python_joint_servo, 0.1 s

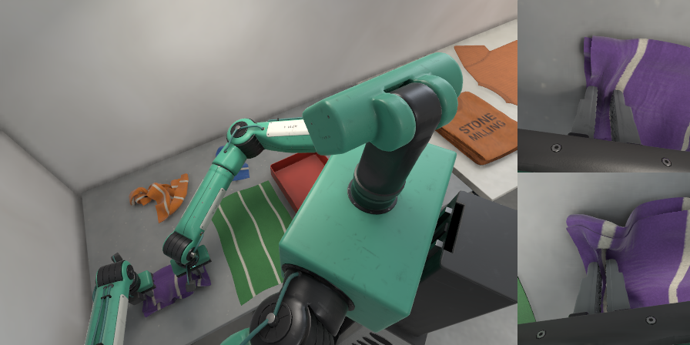R joints 74 -11 -105 79 -104 76 -54, 449 202 16, 1 0 -100, 53 84 1, 7. L joints 59 58 -80 100 70 -76 10, 549 352 15, 1 0 -100, -54 -84 -1, 15. Torso joints 692. Base. Camera 51 301 957, 37 -46 -80, -85 -53 -9
right.servo_j([1.296, -0.185, -1.831, 1.375, -1.816, 1.320, -0.949])
right.gripper.move(0.007)
left.servo_j([1.032, 1.013, -1.399, 1.744, 1.228, -1.331, 0.174])
left.gripper.move(0.015)
torso.move(0.692)
base.move(0.000, 0.000, 0.000)

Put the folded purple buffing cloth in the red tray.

right.servo_j([1.293, -0.186, -1.834, 1.370, -1.817, 1.318, -0.951])
left.servo_j([1.030, 1.012, -1.401, 1.731, 1.231, -1.328, 0.163])
left.gripper.move(0.022)
